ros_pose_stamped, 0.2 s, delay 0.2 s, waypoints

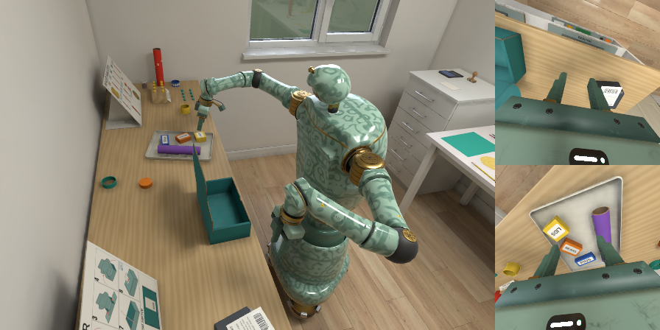R 511 -465 143, 19 -10 -98, 41 91 -1, 69. L 460 359 194, 17 0 -99, -1 100 -1, 40. Base. Camera 792 873 972, -30 -72 -62, -94 33 6
right_pose: {position: {x: 0.5111, y: -0.4647, z: 0.1429}, orientation: {x: 0.207, y: 0.972, z: -0.029, w: 0.105}}
right_gripper: {position: 0.0690}
left_pose: {position: {x: 0.4596, y: 0.3590, z: 0.1939}, orientation: {x: -0.007, y: 0.997, z: -0.003, w: 0.083}}
left_gripper: {position: 0.0402}
base: {forward: 0.0000, left: 0.0000, turn_left: 0.000}

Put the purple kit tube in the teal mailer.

right_pose: {position: {x: 0.5113, y: -0.4646, z: 0.1426}, orientation: {x: 0.207, y: 0.972, z: -0.028, w: 0.107}}
left_pose: {position: {x: 0.4597, y: 0.3591, z: 0.1936}, orientation: {x: -0.008, y: 0.997, z: -0.004, w: 0.082}}
base: {forward: 0.0093, left: -0.0031, turn_left: 0.015}
